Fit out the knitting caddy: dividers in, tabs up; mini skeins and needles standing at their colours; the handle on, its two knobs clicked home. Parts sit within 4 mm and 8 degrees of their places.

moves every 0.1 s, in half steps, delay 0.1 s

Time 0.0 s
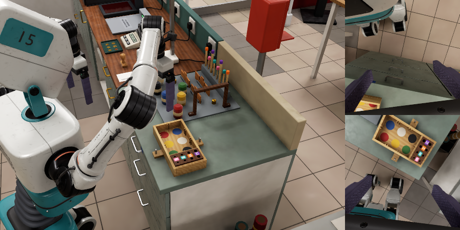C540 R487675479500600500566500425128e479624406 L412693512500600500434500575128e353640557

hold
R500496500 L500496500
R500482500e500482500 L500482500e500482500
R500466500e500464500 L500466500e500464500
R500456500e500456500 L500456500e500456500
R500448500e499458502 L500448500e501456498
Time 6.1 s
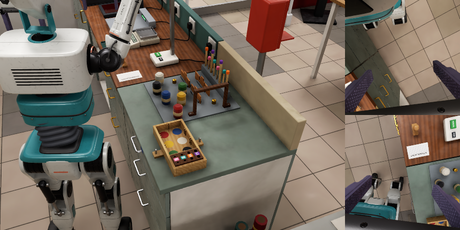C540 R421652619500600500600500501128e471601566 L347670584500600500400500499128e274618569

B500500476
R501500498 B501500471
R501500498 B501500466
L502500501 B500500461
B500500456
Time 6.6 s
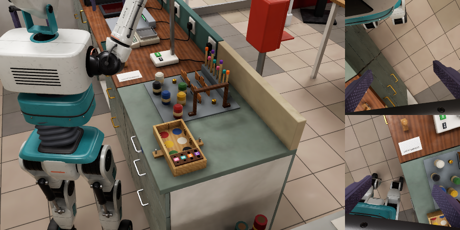C540 R432652614500600500599500489128e475601557 L354671588500600500401500510128e280618580

B500500452
R501500498 B500500448
B500500444
L502500501 B500500440
B500500436
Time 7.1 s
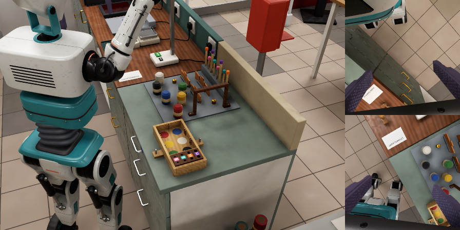C540 R451652602500600500595500470128e481601538 L369670592500600500405500530128e294618598

B500500432
B500500430
B500500427
B500500424
B500500422
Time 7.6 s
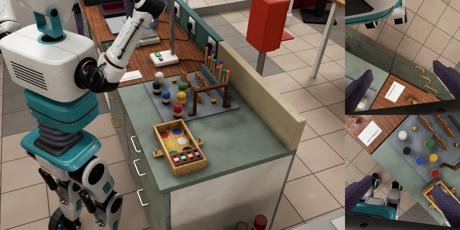C540 R471652580500600500584500445128e484601511 L390671592500600500416500555128e319618618

B500500421
B500500419
B500500418
R501500498 B500500417
B500500416
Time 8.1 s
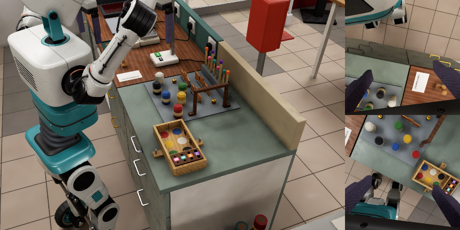C540 R487652550500600500563500422128e477601480 L413670586500600500437500578128e353618633

B500500416
B500500416
B500500416
B500500417
B500500419
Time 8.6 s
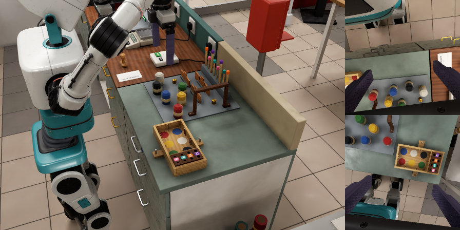C540 R492652514500600500534500406128e460601451 L434670572500600500466500594128e392618636

B500500421
B500500422
B500500424
B500500426
B500500429
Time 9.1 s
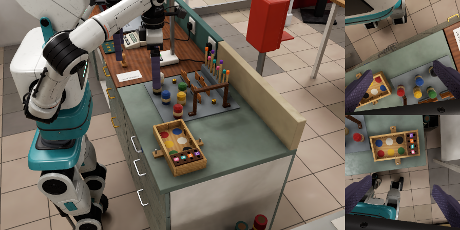C540 R486652481500600500504500400128e437601430 L448670554500600500495500600128e428618627

B500500433
B500500436
B500500439
B500500443
R500500503 B500500447
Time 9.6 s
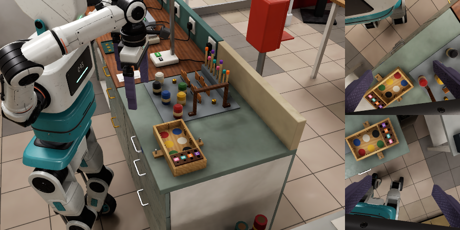C540 R474652456500600500479500402128e413601419 L456670536500600500521500598128e455618611

B500500452
B500500456
B500500460
L499500502 B500500465
B500500471
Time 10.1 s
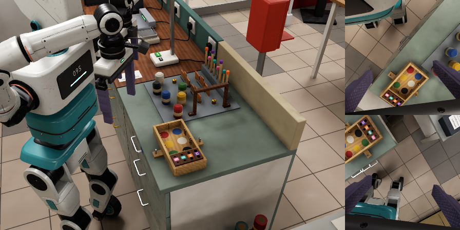C540 R462652441500600500462500407128e395601415 L458670523500600500537500593128e471618596

B500500476
B500500480
B500500485
R502500501 B500500491
hold
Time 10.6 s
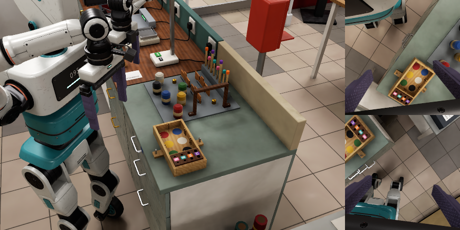C540 R456652435500600500455500411128e386601415 L458670517500600500545500589128e478618588

hold
hold
hold
L506504508500502500500
L517510520500504500460
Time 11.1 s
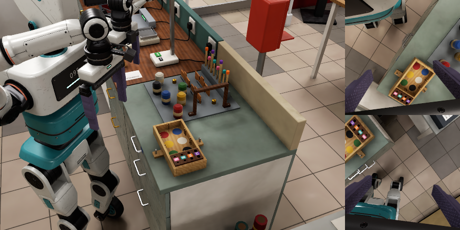C540 R456652435500600500455500411128e385601415 L458671517500600500545500589128e478618588

L531518534500508500460
L543526545500512500460
L554532557500514500500
L562536566501516498460
L567538570501516498460e487560568
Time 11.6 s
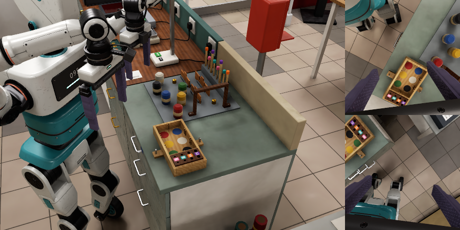C540 R456652435500600500455500411128e385601415 L470677529500600499554501584092e480628599

L567538570501516498460e482558564
L568538568501518498461e480558557
L569538567501518498500e477552549
L569538567501516498500e474546543
L568538568501518498500
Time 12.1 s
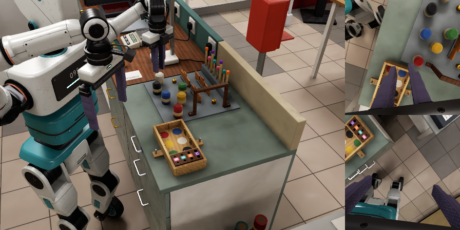C540 R456652435500600500455500411128e385601415 L488688548499600500567501574024e475645616

L571538568501518498500
L571538568501516498500
L569538570501516498500
L569538570500518497500
L568538568500518497500
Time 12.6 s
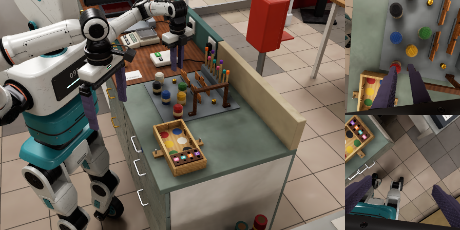C540 R456652435500600500455500411128e385601415 L507699567499600500578501562024e468656625

L568538568501518498500
L569538570501518498500
L568538571501516496500
L567538573501516496500
L562538572501516498500
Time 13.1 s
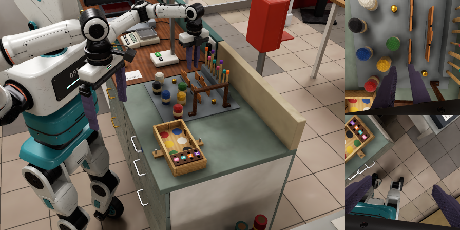C540 R456652435500600500455500411128e385601415 L525710587499600500588501548024e465660628

L555546568501516498500
L546552563500514497500
L534554553500512497500
L525552542503510497500
L517540530503506497500
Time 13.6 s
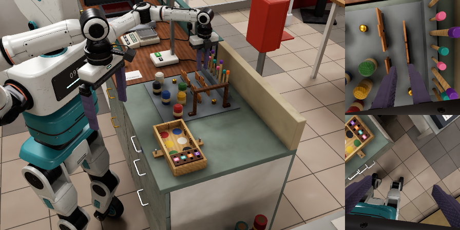C540 R456652435500600500455500411128e385601415 L537724605499600499593501536024e466661627

L509524521
L504510511
L502504504500502500500
L501500498500502500500
hold
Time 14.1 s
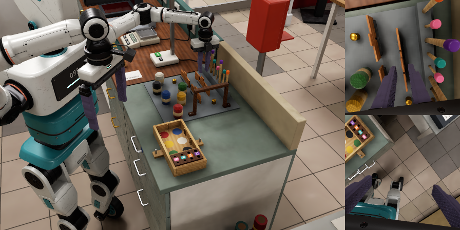C540 R456652435500600500455500411128e385601415 L538729609500600500594500533024e466662627

L500502500
L499514504
L498528506500498500500
L496536507
L496536507
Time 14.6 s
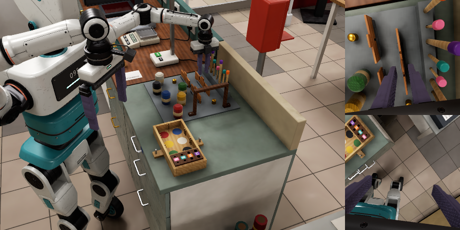C540 R456652435500600500455500411128e385601415 L538733609500600500594500534024e466663628

L499530504
L499526502
L500522500
L500518500
hold
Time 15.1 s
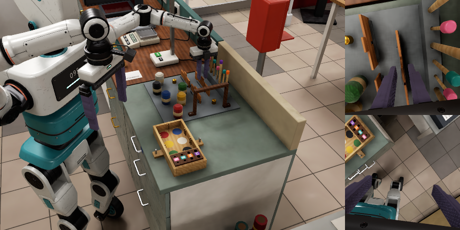C540 R456652435500600500455500411128e385601415 L538740610500600500594500534024e465664628

L500502500
L500500500500500500476
hold
hold
hold
hold
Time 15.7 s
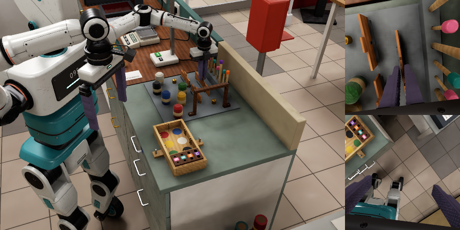C540 R456652435500600500455500411128e385601415 L538741610500600500594500534004e466664628

hold
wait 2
L500488500
L498470499
L489450491
L479436482
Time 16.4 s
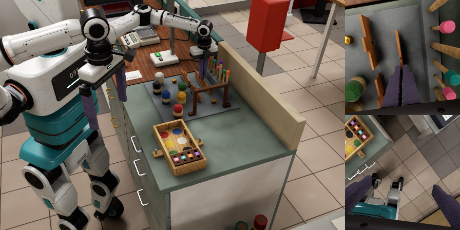C540 R456652435500600500455500411128e385601415 L538738610500600500594500534004e465663628

L467428474499500502500
L453432463497500503500
L441450449
L431470436498500506500
L426486426
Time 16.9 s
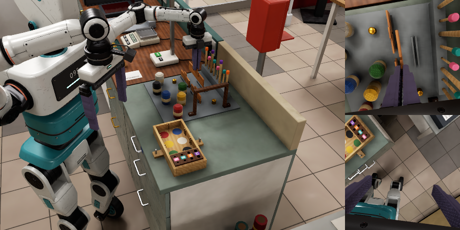C540 R456652435500600500455500411128e385601415 L527721601500600500594500534004e459663632

L427496419498500506500
L432500413
L439500408496500505500
L445502401495500506500
L455502396496500507500
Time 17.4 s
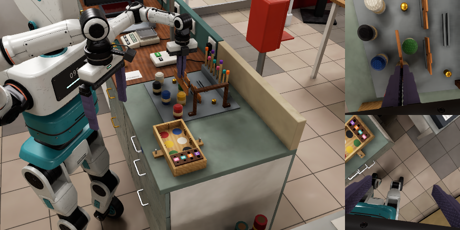C540 R456652435500600500455500411128e385601415 L508719579497600498594503534004e458663633

L465500394496500505500e555482460
L473500393496500505500e559474453
L483502391496500505500
L493504391496500505500
L500510389
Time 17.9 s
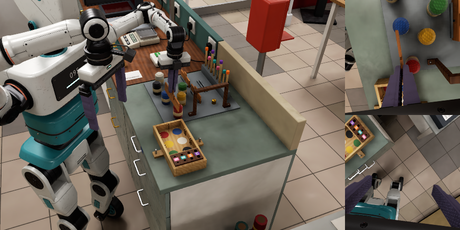C540 R456652435500600500455500411128e385601415 L499719550493600496594508534004e474658621

L507512390496500502500
L513514393495500503500
L517514396e547490411
L521516408497498503500
L521520426
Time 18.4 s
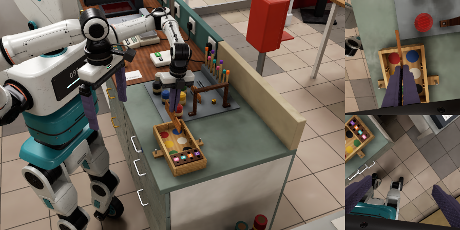C540 R456652435500600500455500411128e385601415 L501722520489599494593513534004e490655597

L515524452497500500500
L509522477
L505514491
hold
hold
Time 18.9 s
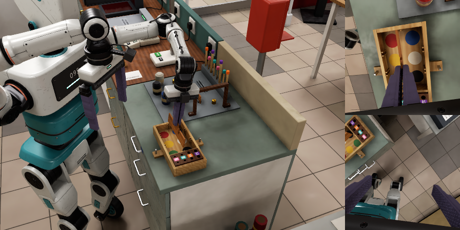C540 R456652435500600500455500411128e385601415 L504727508488599493593514534004e495656585

hold
L499508502
L497518503
L499518502
L501512498
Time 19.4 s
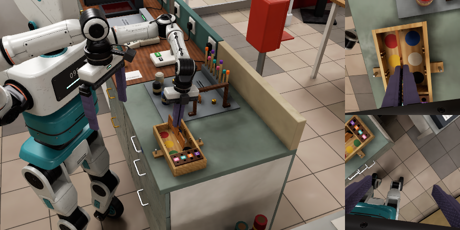C540 R456652435500600500455500411128e385601415 L504730508488599493593514534004e495657586

L501508498
L500506500
L497504503
L498502506
L500502503503502503500
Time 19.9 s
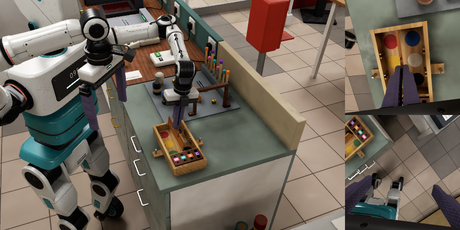C540 R456652435500600500455500411128e385601415 L504732508488599493593514534004e495658586

L500504500505502504500
L503506500504500501500
L504504501
L506502502
L506502500501500498500
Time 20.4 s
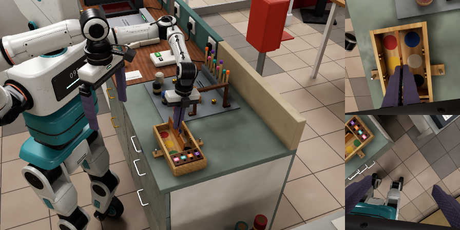C540 R456652435500600500455500411128e385601415 L504733508486599495593515534004e495659584

L501502498505500488500
L495504496508500478500
L493504496507500480500
L494504498503500487500
hold
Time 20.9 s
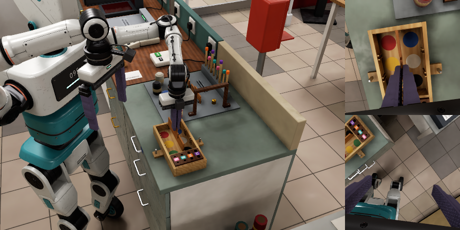C540 R456652435500600500455500411128e385601415 L503733508498600500594502535004e496657582

L498502499
hold
hold
L500514500e501498493
L499528502501502498500
L498528499
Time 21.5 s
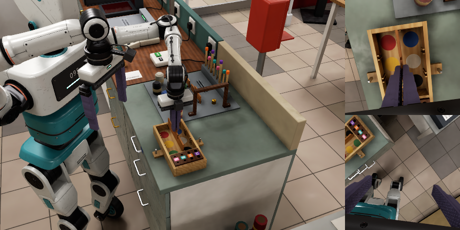C540 R456652435500600500455500411128e385602415 L503735508499600500594501535004e496657582

L500524497500500500500
L501514498
hold
hold
L500500500500500500512
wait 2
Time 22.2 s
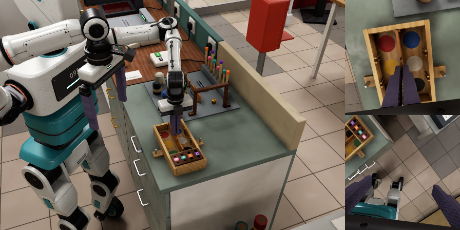C540 R456652435500600500455500411128e385602415 L503740507500600501594500534004e496659580

hold
hold
hold
L500494500
L500482500
L499464504
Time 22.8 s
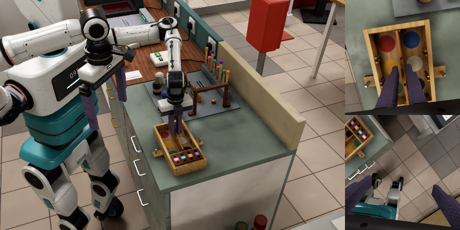C540 R456652435500600500455500411128e385602415 L503740507500600501594500534016e496659581

L497450510
L492454528500500500508
L489470553
L489486577
L495498593e464502588
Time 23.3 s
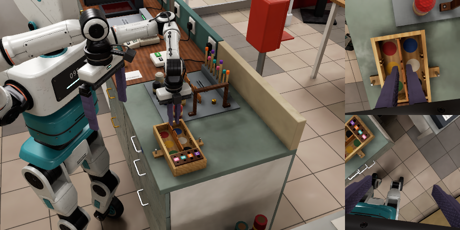C540 R456652435500600500455500411128e385602415 L501729514500600500594500534016e494655588

L504502600e455504593
L514504601
L523504599
L533504597
L540504595
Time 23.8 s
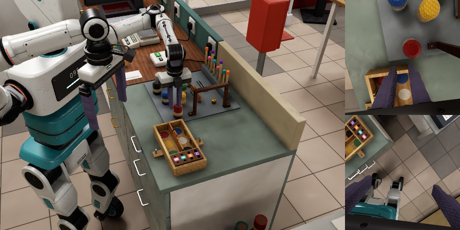C540 R456652435500600500455500411128e385601415 L504729541500600500594500534024e481658613

L544502593
L547502593
L548504591
L548504591
L547502590
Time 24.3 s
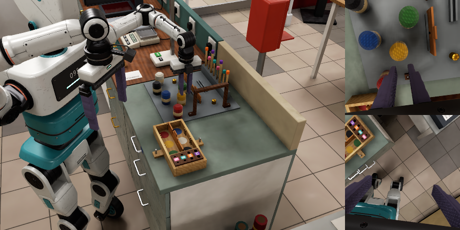C540 R456652435500600500455500411128e385601415 L516730567499600500594501534024e469662625

L542502586
L533502578
L523502562
L516502543
L509500523
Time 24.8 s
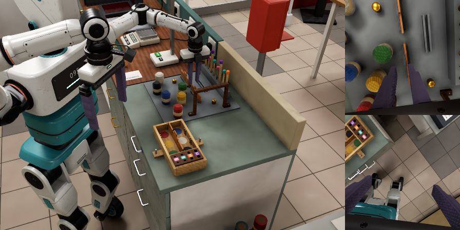C540 R456652435500600500455500411128e385601415 L526731589499600500594501534024e463663629

L503500508
hold
L500500500
hold
L500514500
L500536500
